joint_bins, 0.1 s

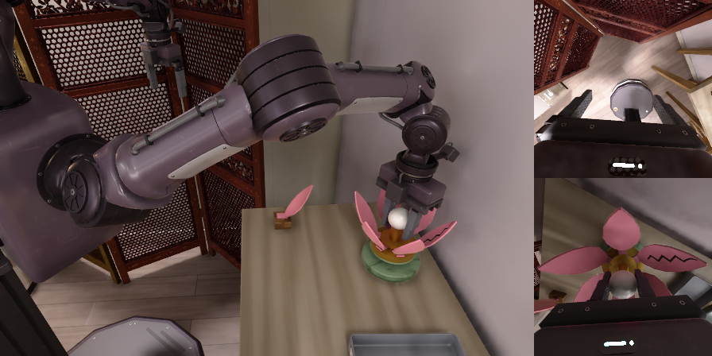R joints -29 130 5 78 -71 42 117, 449 -543 101, -6 3 -100, -35 -94 0, 41. L joints 150 22 -131 95 -75 52 150, 480 146 237, 0 0 -100, 0 -100 0, 110. Torso joints 544. Base. Camera -110 -655 577, 65 51 -57, 60 -80 -3

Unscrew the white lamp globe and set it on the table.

129 133 121 132 137 130 92 84 128 128 128 128 128 128 128 255 128 128 128 128
